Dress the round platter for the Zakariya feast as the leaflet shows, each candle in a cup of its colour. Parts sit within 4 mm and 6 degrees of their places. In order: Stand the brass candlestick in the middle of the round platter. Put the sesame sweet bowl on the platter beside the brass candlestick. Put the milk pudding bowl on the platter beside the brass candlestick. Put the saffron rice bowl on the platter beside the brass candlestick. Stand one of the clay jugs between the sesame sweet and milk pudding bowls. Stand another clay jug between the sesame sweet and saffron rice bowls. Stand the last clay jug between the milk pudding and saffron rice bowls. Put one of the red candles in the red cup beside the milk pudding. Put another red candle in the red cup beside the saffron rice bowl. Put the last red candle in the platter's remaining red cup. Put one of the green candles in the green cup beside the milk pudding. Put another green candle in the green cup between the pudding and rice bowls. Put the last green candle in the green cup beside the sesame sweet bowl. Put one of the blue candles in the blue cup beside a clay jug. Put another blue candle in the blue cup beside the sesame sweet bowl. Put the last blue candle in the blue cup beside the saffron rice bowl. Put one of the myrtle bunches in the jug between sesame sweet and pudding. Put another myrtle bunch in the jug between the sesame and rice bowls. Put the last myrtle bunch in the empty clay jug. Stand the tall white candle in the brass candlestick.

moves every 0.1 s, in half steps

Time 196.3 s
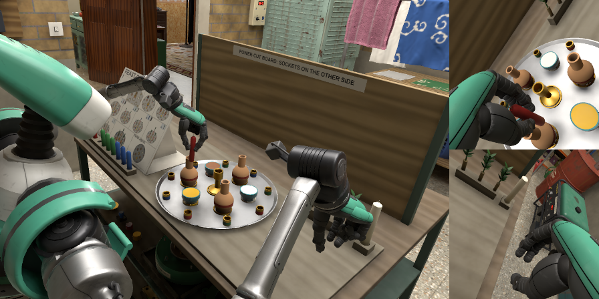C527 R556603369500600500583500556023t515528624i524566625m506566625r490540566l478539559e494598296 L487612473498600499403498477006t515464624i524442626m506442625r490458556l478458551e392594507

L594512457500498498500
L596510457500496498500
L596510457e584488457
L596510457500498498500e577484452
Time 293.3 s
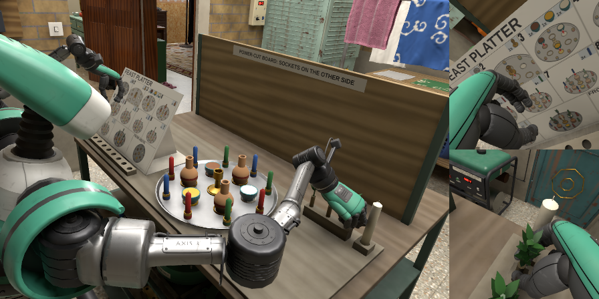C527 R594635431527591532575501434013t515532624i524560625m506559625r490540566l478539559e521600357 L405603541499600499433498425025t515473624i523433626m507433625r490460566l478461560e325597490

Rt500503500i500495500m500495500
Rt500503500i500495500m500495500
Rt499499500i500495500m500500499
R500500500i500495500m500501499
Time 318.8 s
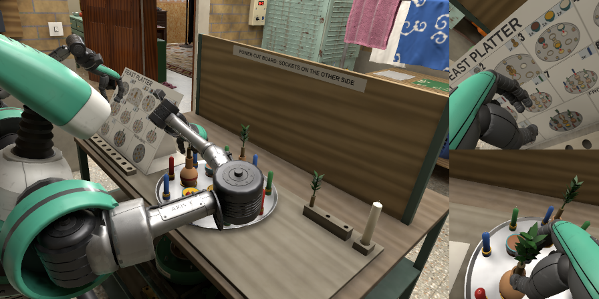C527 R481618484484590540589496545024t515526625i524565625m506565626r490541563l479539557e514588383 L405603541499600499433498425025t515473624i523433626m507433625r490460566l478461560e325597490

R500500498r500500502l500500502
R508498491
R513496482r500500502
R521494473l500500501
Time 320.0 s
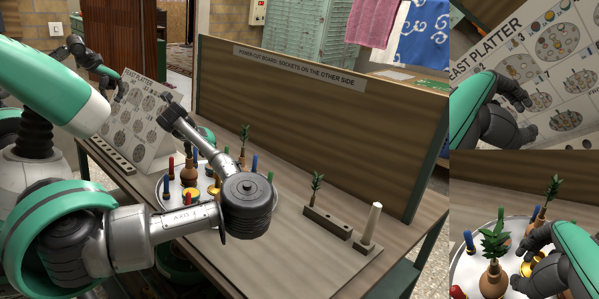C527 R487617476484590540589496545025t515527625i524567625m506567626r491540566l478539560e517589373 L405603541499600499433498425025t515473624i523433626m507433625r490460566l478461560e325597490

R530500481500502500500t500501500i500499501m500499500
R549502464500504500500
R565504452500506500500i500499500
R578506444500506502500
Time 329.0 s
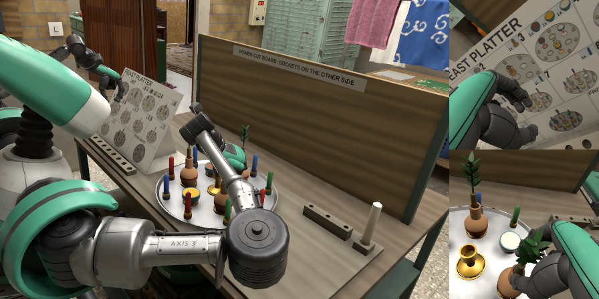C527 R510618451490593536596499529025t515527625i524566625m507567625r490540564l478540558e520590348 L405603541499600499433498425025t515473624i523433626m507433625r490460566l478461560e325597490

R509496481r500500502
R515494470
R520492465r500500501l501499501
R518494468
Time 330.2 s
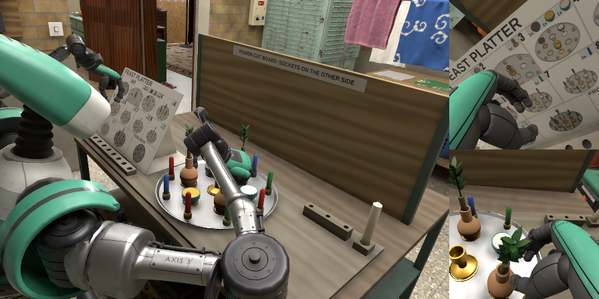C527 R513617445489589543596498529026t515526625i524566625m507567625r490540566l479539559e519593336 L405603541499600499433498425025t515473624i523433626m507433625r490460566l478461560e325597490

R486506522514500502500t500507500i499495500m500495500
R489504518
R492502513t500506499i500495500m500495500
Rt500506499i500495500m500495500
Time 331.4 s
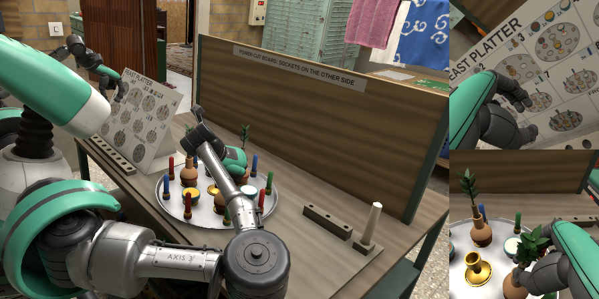C527 R510616450488585550596497528005t515536624i524554625m506558626r490540566l479539559e520593339 L405603541499600499433498425025t515473624i523433626m507433625r490460566l478461560e325597490

R500444502486502498500t500504499r500500497
R501434506478500496500r500501497l500501498
R501436508476500496500
R501454508482500497500
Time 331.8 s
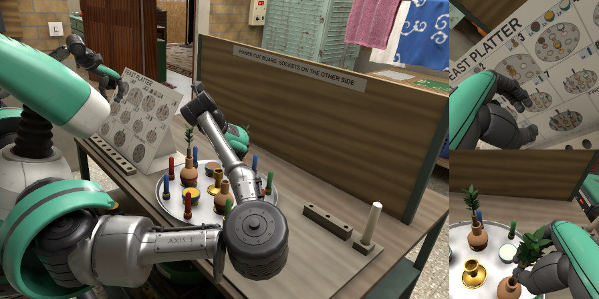C527 R510602451490592538596499528005t516536624i524554625m507558626r490541561l478540555e519584348 L405603541499600499433498425025t515473624i523433626m507433625r490460566l478461560e325597490

R501476506490500498500
R502490502
hold
hold
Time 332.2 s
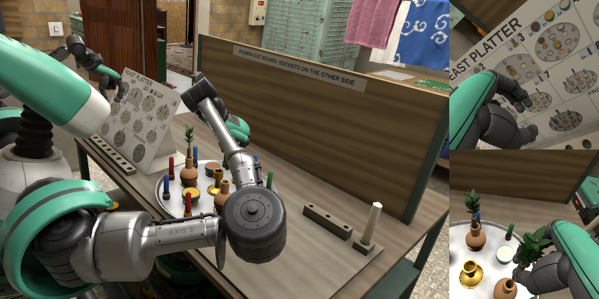C527 R510599452490593534596500528005t516536624i524554625m507558626r490541561l478540555e519582352 L405603541499600499433498425025t515473624i523433626m507433625r490460566l478461560e325597490

hold
R498520500502500502500
R498540500504500503500
R498544500504500501500
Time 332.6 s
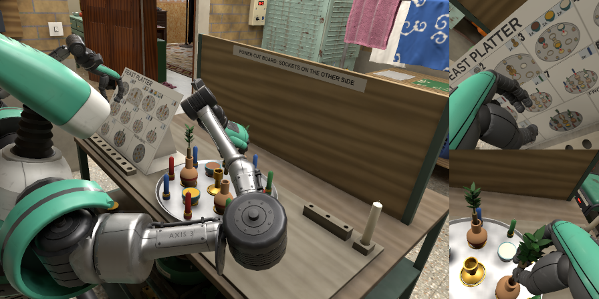C527 R510603452489593535596500528005t516536624i524554625m507558626r490541561l478540555e519584350 L405603541499600499433498425025t515473624i523433626m507433625r490460566l478461560e325597490

R498538500504500501500
R498530502
R498524500
R500524500
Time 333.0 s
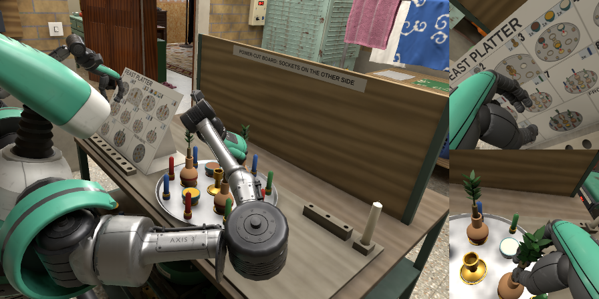C527 R510610452489592537596500528005t516536624i524554625m507558626r490541561l478540555e520587349 L405603541499600499433498425025t515473624i523433626m507433625r490460566l478461560e325597490

R500530500
R500532500
R500530500i499500500m499496498
R500520500
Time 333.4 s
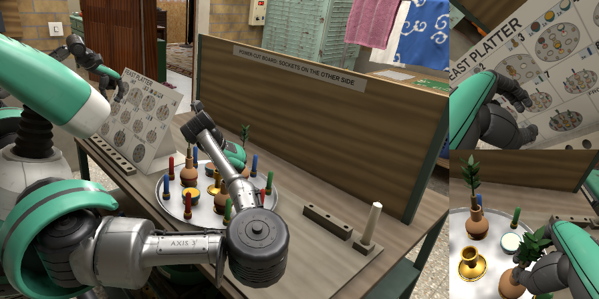C527 R510618452489592537596500528005t516536624i524555625m506558626r490541561l478540555e520590348 L405603541499600499433498425025t515473624i523433626m507433625r490460566l478461560e325597490

R500510500
hold
hold
hold
R499498496504500499500
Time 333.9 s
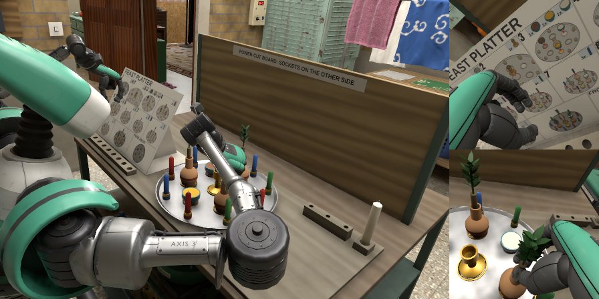C527 R510619452489592537596500528005t516536624i523555625m506558625r490541561l478540555e520591348 L405603541499600499433498425025t515473624i523433626m507433625r490460566l478461560e325597490

R497498493507500497500
hold
Rt500503499m500497499
Rt500501500m500499500
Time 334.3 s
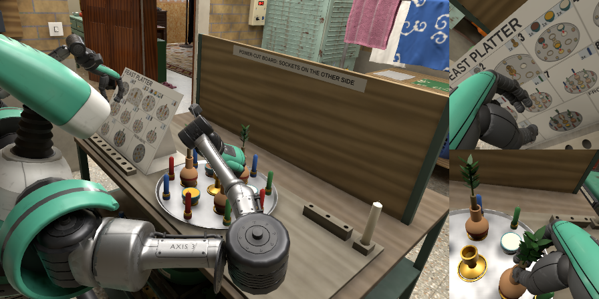C527 R509618451490591540596498528005t516536624i523555625m506558625r490541561l478540555e520591346 L405603541499600499433498425025t515473624i523433626m507433625r490460566l478461560e325597490

R500500500500498500500t500499500i500501500m500501500
Rt500499500i500502500m500501500
Rt500498500i500503500m500502500
Rt500497500i500503500m500503500
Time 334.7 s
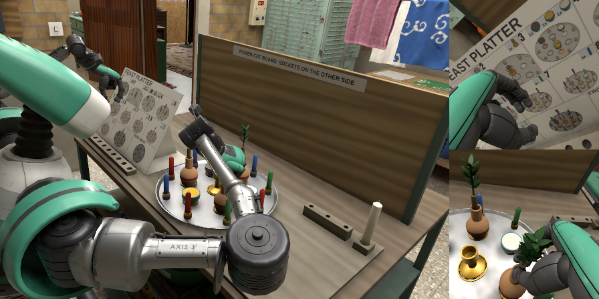C527 R509618451490591540596498529008t516535624i523556625m506559626r490541561l478540555e520591346 L405603541499600499433498425025t515473624i523433626m507433625r490460566l478461560e325597490

Rt500494500i500507500m500506500r500500501l500500501
R500500500t500493500i500509500m500507500r500500502l500499502
Rl501499503
Rt499497500r500500502l501499503
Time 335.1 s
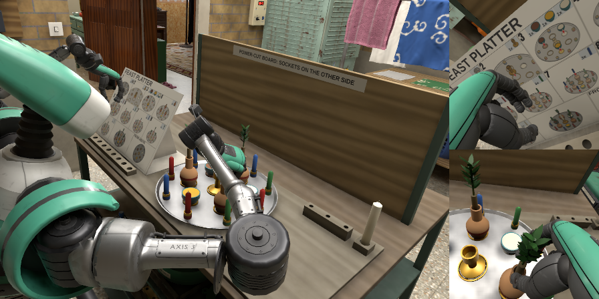C527 R509618452490591540596498529023t516528624i523565625m506566626r490541563l478539557e520591346 L405603541499600499433498425025t515473624i523433626m507433625r490460566l478461560e325597490

R500498498r500500502
R504498490r500500502l500500502
R509496481r500500502
R515494470
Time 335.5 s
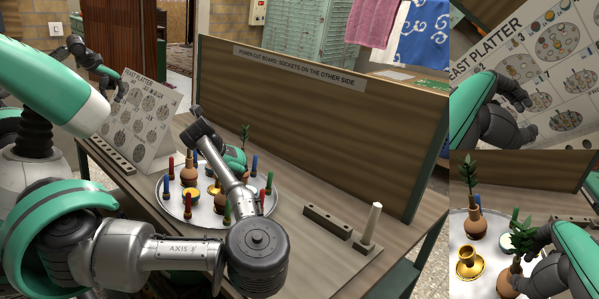C527 R510618450490591540596498529025t515527624i523567625m506567626r490541565l479539559e520592344 L405603541499600499433498425025t515473624i523433626m507433625r490460566l478461560e325597490

R518494465r500499501
R518494468
R512496478
R506498489
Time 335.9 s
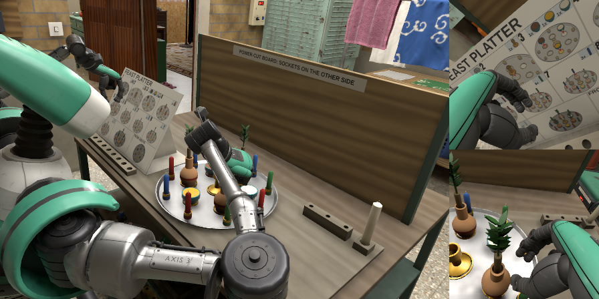C527 R514617443490591540596498529025t515527624i523567625m506567626r490540566l478539560e519592336 L405603541499600499433498425025t515473624i523433626m507433625r490460566l478461560e325597490

hold
hold
hold
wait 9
R500500510499500504500e500490512
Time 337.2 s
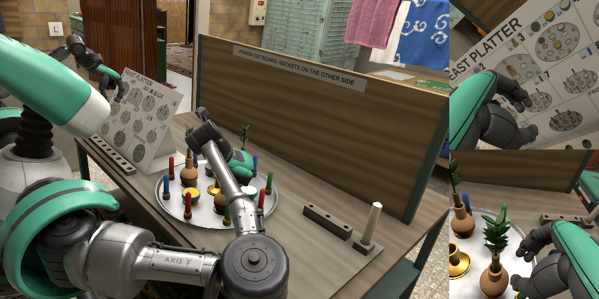C527 R514617443490591540596498529025t515527624i523567625m506567626r490540566l478539560e519592336 L405603541499600499433498425025t515473624i523433626m507433625r490460566l478461560e325597490

R500502524496502510500
R494504535494502511500
R489506541494502511500t500503500i501497500m501496499
R490504535t500505500i501495500m501494499
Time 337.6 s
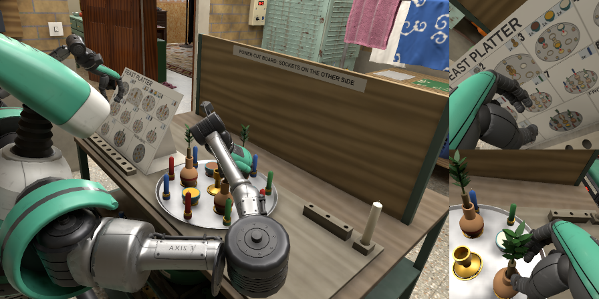C527 R513618450484592537596506528024t515527624i523566625m506566626r490540566l478539560e520591344 L405603541499600499433498425025t515473624i523433626m507433625r490460566l478461560e325597490

R490504523500500502500t500505500i500495500
R494502511t500505500i500495500m500495500
Rt500505500i500495500m500496500
Rt500505500i500495500m500496500
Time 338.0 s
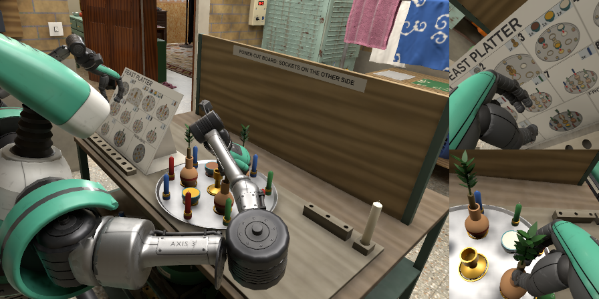C527 R512618453483592536596507528010t515534625i524559626m507559625r490540566l478539560e520591348 L405603541499600499433498425025t515473624i523433626m507433625r490460566l478461560e325597490

Rt500505500i500494500m500495500
Rt500500499i500494500m500495500
Ri500494500m500501500
Rt500506498i499499499m499499499
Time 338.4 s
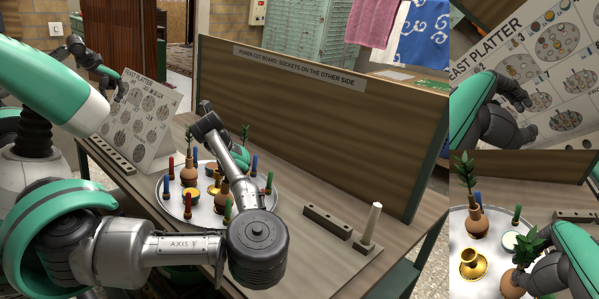C527 R512619453483591536596507528007t515533624i524553626m507557625r490540566l478539560e520591348 L405603541499600499433498425025t515473624i523433626m507433625r490460566l478461560e325597490

Rt501513497i499499498m499498498r500501498l500500498
R500488500t501514497m499495498r500500497l501500497
R498472500t501507499i500499500m500497499
R498456500500500498500t500504499i499498500r500500497l501501497
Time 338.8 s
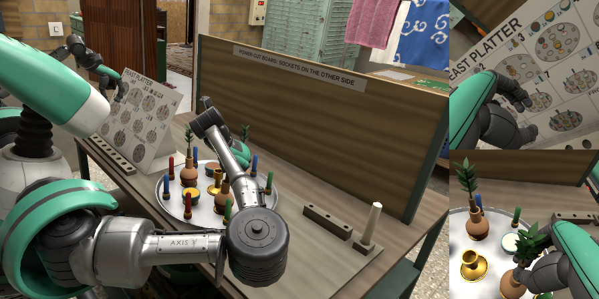C527 R512616453483591536596507527005t515537624i524555625m506558625r490540563l479539557e520590348 L405603541499600499433498425025t515473624i523433626m507433625r490460566l478461560e325597490

R498446500499498496500t500503499m500497499r500500497
R496440497497498491500m500496499r500501498
R495434495498500489500l500500499
R493446495497500491500t500505499i500499499
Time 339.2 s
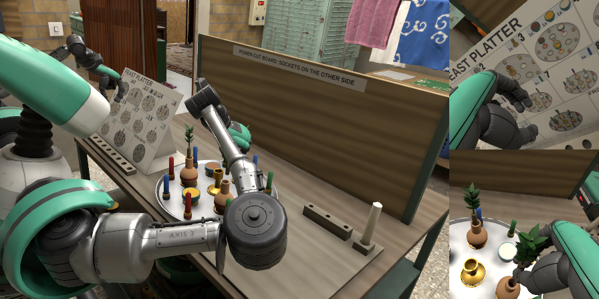C527 R511602452488593535596502528005t515536625i523554626m506557626r490541561l479540555e519584350 L405603541499600499433498425025t515473624i523433626m507433625r490460566l478461560e325597490

R495468495
R496488497498500498500
hold
hold
hold
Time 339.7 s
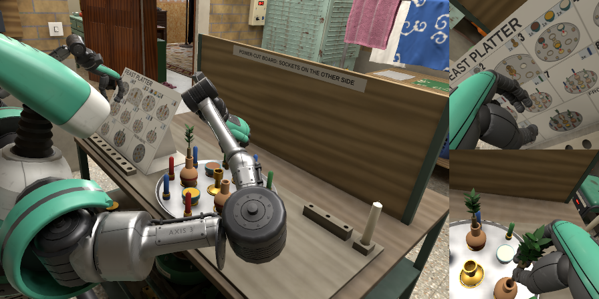C527 R510599452490593534596500528005t515536625i524555625m506557626r490541561l479540555e519582352 L405603541499600499433498425025t515473624i523433626m507433625r490460566l478461560e325597490

R498518500502500500500
R496538499504500499500
R498544500
R498538500
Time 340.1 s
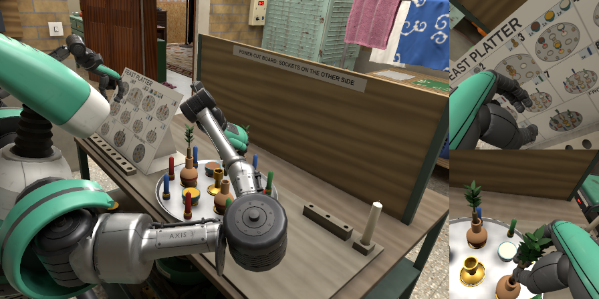C527 R510606452490593536596499528005t515536625i524555625m506557626r490541561l479540555e520585350 L405603541499600499433498425025t515473624i523433626m507433625r490460566l478461560e325597490

R498530500
R500522500
R500524500
R498530500e501504494
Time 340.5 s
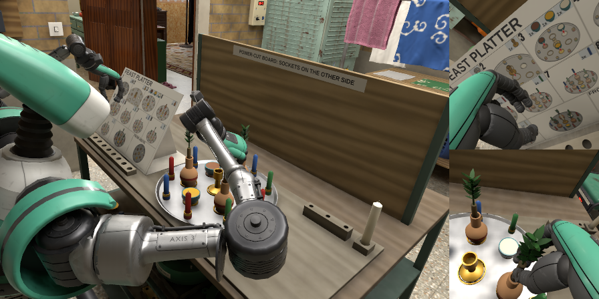C527 R510611452490593536596499528005t515536625i524555625m506557626r490541561l479540555e520588349 L405603541499600499433498425025t515473624i523433626m507433625r490460566l478461560e325597490

R500532500
R500528500
R500520498
R500510498t499504499m500496498
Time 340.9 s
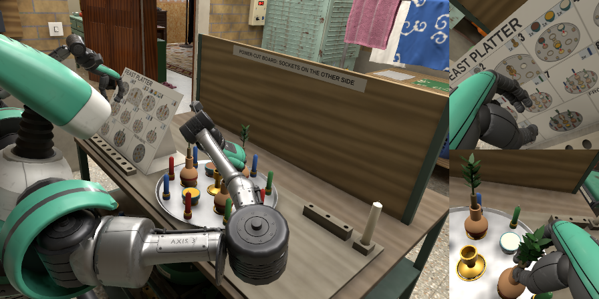C527 R510618452490593536596499528005t515536625i524555625m506557626r490541561l479540555e520589348 L405603541499600499433498425025t515473624i523433626m507433625r490460566l478461560e325597490

hold
hold
R498500500502498498500t499503499i500499500m500497499
R498500500503498496500t500501500i500499500m500499500
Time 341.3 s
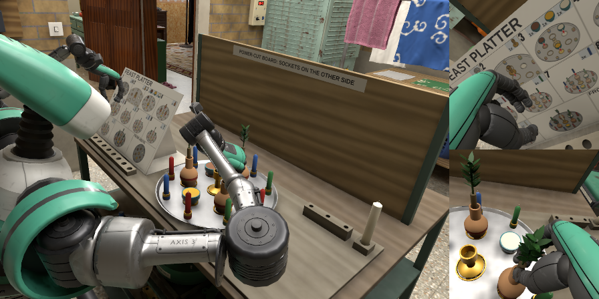C527 R510618452490593536596499529005t515536625i524555625m506557626r490541561l479540555e520589348 L405603541499600499433498425025t515473624i523433626m507433625r490460566l478461560e325597490

R498500498t500499500i500501500m500501500
Rt500499500i500502500m500501500
Rt500498500i500503500m500502500
Rt500498500i500503500m500503500
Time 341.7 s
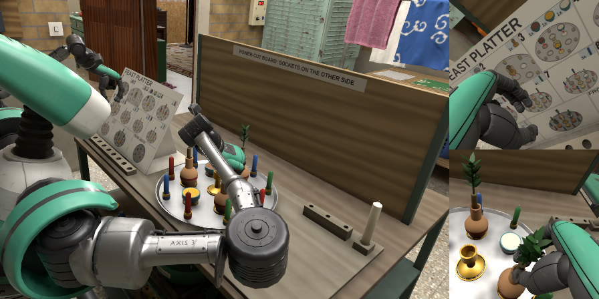C527 R510618452491593537596498529009t515534625i524557625m507559626r490541561l479540555e520590347 L405603541499600499433498425025t515473624i523433626m507433625r490460566l478461560e325597490

Rt500495500i500506500m500505500r500500501l500500501
Rt500493499i500509500m500508499r500500502l500500502
Ri500508500m500506499l500499503
Rr500500502
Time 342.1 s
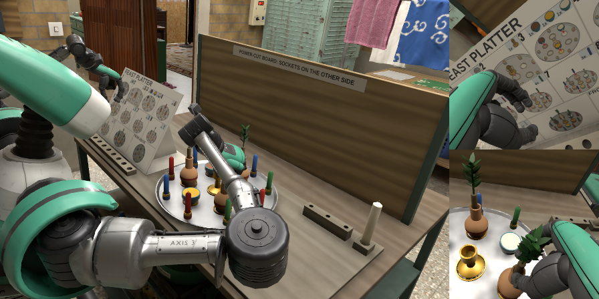C527 R510618452491593537596498529023t515528624i524565625m507566625r490541563l479540557e520590347 L405603541499600499433498425025t515473624i523433626m507433625r490460566l478461560e325597490

R506498491r500500502l500499502
R509496481l500500502
R515494470r500500502
R520494465
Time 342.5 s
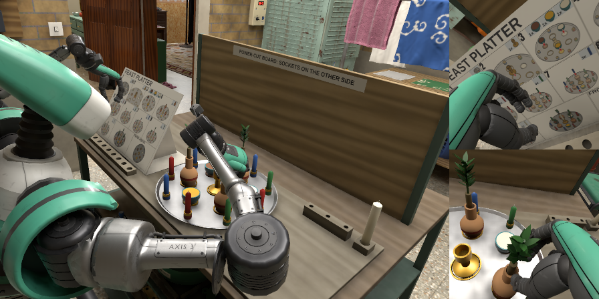C527 R512618448491593537596497529026t515527624i524567625m507567625r490541565l478539559e520590343 L405603541499600499433498425025t515473624i523433626m507433625r490460566l478461560e325597490

R518494468
R512496478
R506498489
hold
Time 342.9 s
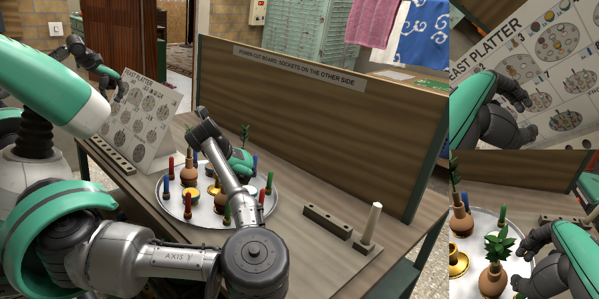C527 R514617443491593537596497529026t515526624i524567625m507567625r490541565l478539559e519591337 L405603541499600499433498425025t515473624i523433626m507433625r490460566l478461560e325597490

hold
hold
hold
hold
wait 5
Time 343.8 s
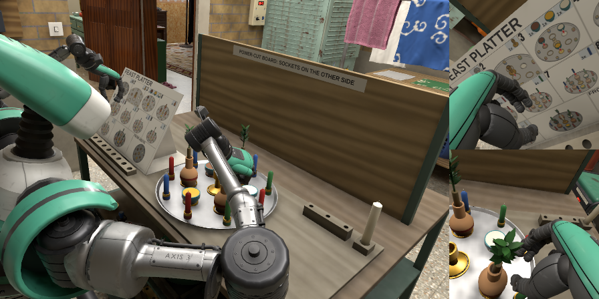C527 R514617443491593537596497529026t515526624i524567625m507567625r490541565l478539559e519591337 L405603541499600499433498425025t515473624i523433626m507433625r490460566l478461560e325597490

R495502505508500501500
R487504514516500501500
R485506520518500501500
R482506523518500501500t500502500i500498500m500498500
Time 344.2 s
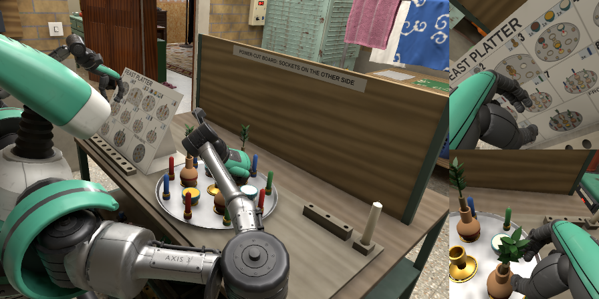C527 R512618446491589545596495529026t515526624i524567625m507567625r490541565l478539559e519592337 L405603541499600499433498425025t515473624i523433626m507433625r490460566l478461560e325597490

R484506524512500502500t500504500i500496500m500495500
R489504518i500496500
R494502509t500504500i500495500m500495500
R497500504t500503500i500495500m500495500
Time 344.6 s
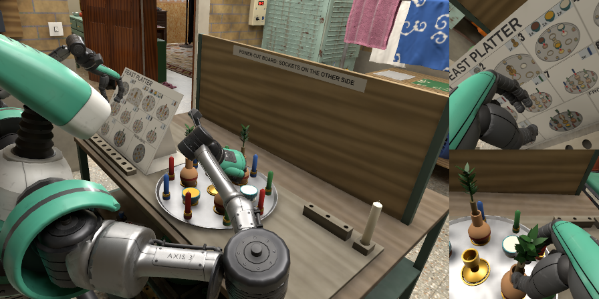C527 R510619450490586549596495528017t515530624i524562625m507562625r490541565l478539559e520593340 L405603541499600499433498425025t515473624i523433626m507433625r490460566l478461560e325597490

Rt500503500i500495500m500495500
Rt500503500i500495500m500495500
Rt500503500i500495500m500495500
Rt500503500i500495500m500495500
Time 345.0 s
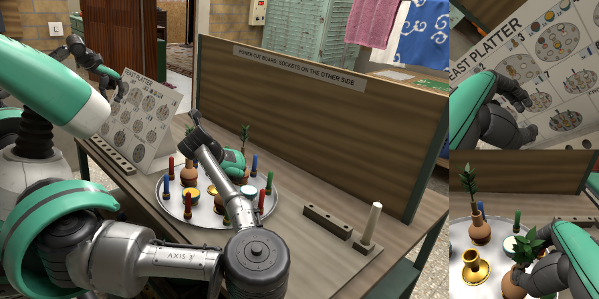C527 R510618450490586549596495528008t515533624i524556626m507557625r490541565l478539559e520593340 L405603541499600499433498425025t515473624i523433626m507433625r490460566l478461560e325597490

Rt500499500i500494500m500499500
Rt500503499i499499499m500499499
R500498500t501508498i499498498m499497498r500500498l501500498
R500484500i499500499r500500497
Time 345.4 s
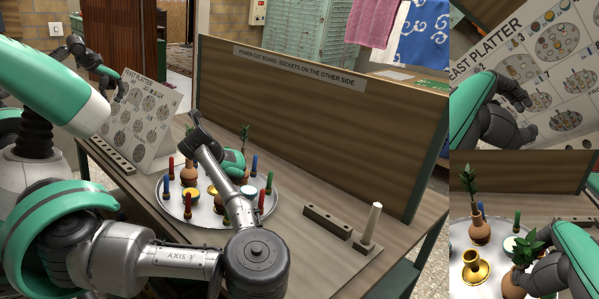C527 R510618450490586549596495528007t515533624i524554626m507555625r490541565l478539559e520593340 L405603541499600499433498425025t515473624i523433626m507433625r490460566l478461560e325597490

R500466500t501505499m500498499l501500497
R498452502494500499500t500503499r500500497
R500442502488502500500i499497499l500500498
R501434506482502501500r499501498l500501498
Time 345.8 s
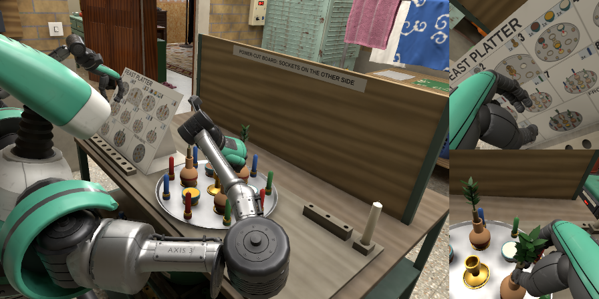C527 R510611450490588547596495528006t515534624i524556626m507556625r491541562l479539556e520589343 L405603541499600499433498425025t515473624i523433626m507433625r490460566l478461560e325597490

R503436509478500500500i500498499e494450550
R503454509484500501500
R501476504492500501500
R502492502
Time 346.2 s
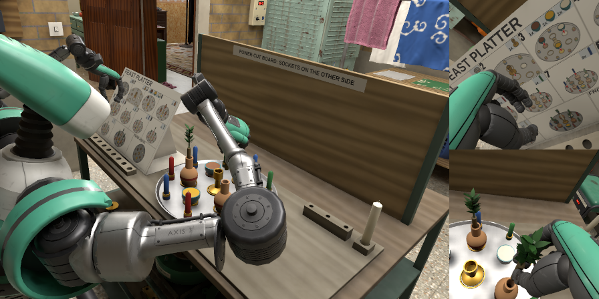C527 R510600452490593535596500528006t515534624i524555625m507555625r490541560l479540555e519582351 L405603541499600499433498425025t515473624i523433626m507433625r490460566l478461560e325597490

hold
R500498500
hold
R500502500
R500520498
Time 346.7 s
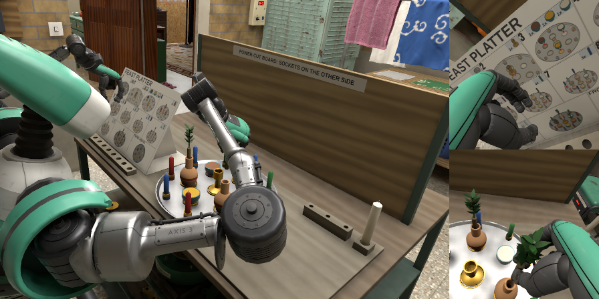C527 R510599452490593535596500528006t515534624i524555625m507555625r490541560l479540555e519582351 L405603541499600499433498425025t515473624i523433626m507433625r490460566l478461560e325597490

R500538498502500502500
R500544498501500504500
R502538500501500504500
R500530500
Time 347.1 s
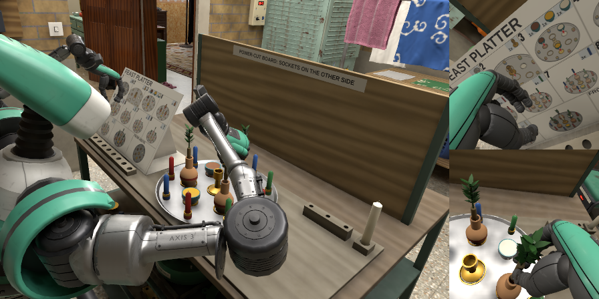C527 R510608452488593535596502528006t515534624i524555625m507555625r490541560l479540555e520586349 L405603541499600499433498425025t515473624i523433626m507433625r490460566l478461560e325597490

R498522500
R500524500
R500530500
R500532498
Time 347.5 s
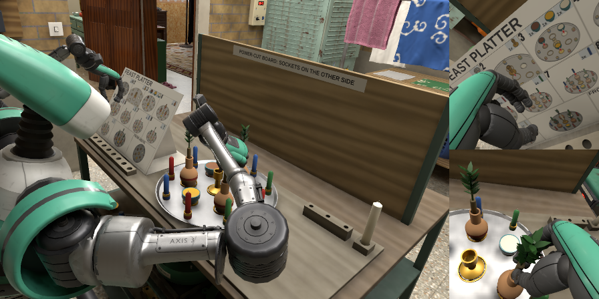C527 R510614452488593536596502528006t515534624i524555625m507555625r490541560l479540555e520588348 L405603541499600499433498425025t515473624i523433626m507433625r490460566l478461560e325597490

R500530498
R500520500
R500510500
hold
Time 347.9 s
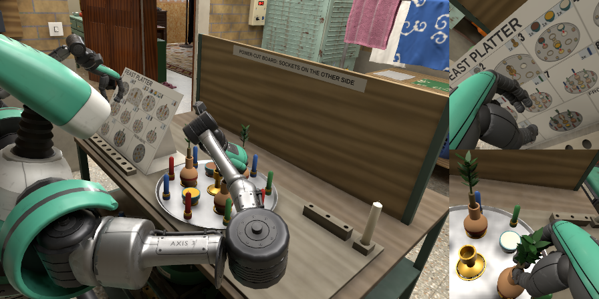C527 R510618452488593536596502528006t515534624i524555625m507555625r490541560l479540555e520590348 L405603541499600499433498425025t515473624i523433626m507433625r490460566l478461560e325597490

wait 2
Rt500502500i500499500m500499500
R498500500502498498500t501500500i500499500m500499500
Rt500499500i500501500m500501500
Rt500498500i500502500m500502500
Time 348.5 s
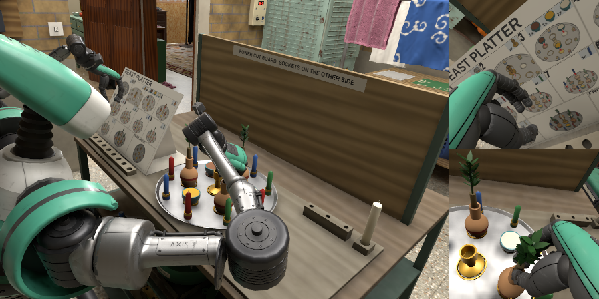C527 R510618452488592536596501529008t516533624i524555625m507556626r490541560l479540555e520590347 L405603541499600499433498425025t515473624i523433626m507433625r490460566l478461560e325597490

Rt500498500i500503500m500503500
Rt500497500i500503500m500503500
Rt500493500i500510500m500510500r500500502l500500502
Rt500495500r500499503l500499503
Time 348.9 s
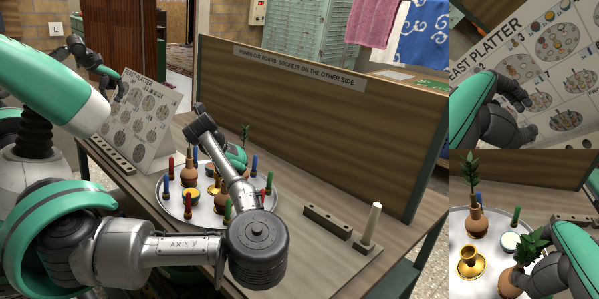C527 R510618452488592536596501529016t515529624i524560625m507560625r490541561l479540555e520590347 L405603541499600499433498425025t515473624i523433626m507433625r490460566l478461560e325597490

Rt500497500r500498503
R501498496r500499503l501499503
R506498489l500500502
R509496481r500500502
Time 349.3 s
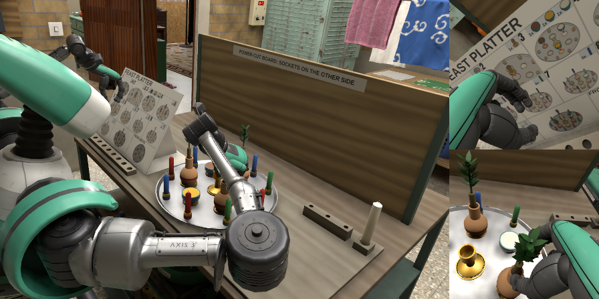C527 R511618451488592536596501529026t515526624i524567625m507567626r490540565l479539559e520590346 L405603541499600499433498425025t515473624i523433626m507433625r490460566l478461560e325597490

R515494470r500500501l500500501
R518494465
R516494468
R512496478
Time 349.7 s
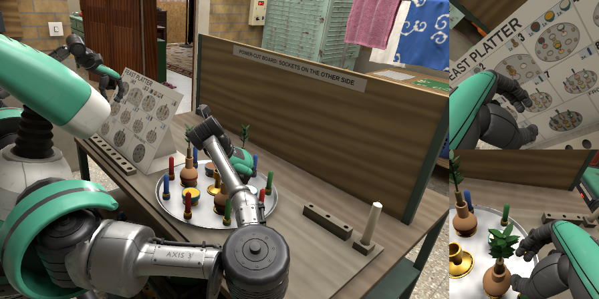C527 R514617444488592537596501529026t515526624i524567625m507567626r490540566l478539560e519591338 L405603541499600499433498425025t515473624i523433626m507433625r490460566l478461560e325597490

R506498489
hold
hold
hold
